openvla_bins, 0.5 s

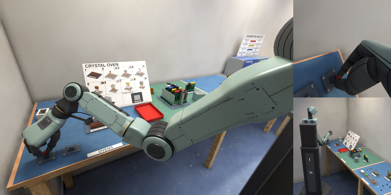R -391 206 517, -37 75 54, -53 31 -79, 0, tips 20 41 149, 22 68 151, 8 52 81, -13 49 72. Base. Camera 483, 6 -89 -46

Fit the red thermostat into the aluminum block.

129 117 123 128 128 128 0 128 128 128 128 128 128 128 129 125 128 129 125 128 128 128
